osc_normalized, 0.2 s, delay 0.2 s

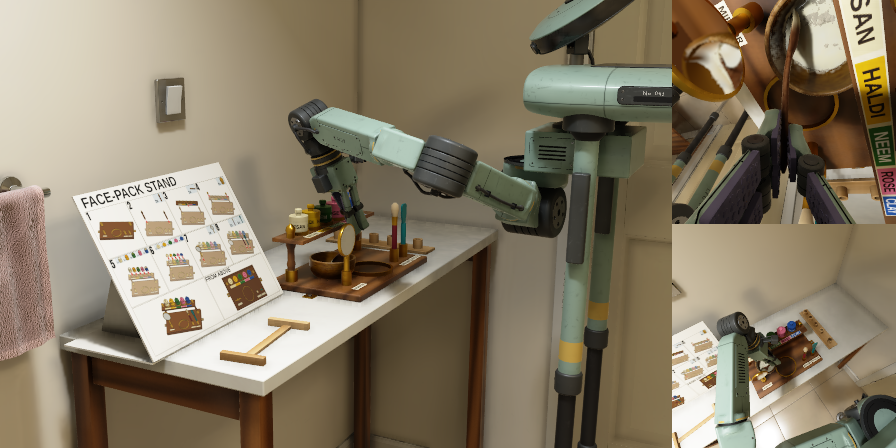R 568 150 925, -31 -25 -92, 88 -43 -18, 4. Base. Camera -208 1742 1324, 45 -87 -22, -89 -46 0

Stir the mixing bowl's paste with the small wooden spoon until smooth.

[0.050, -0.036, 0.000, -0.067, -0.112, -0.104, 1.00, 0.000, 0.000, 0.000]
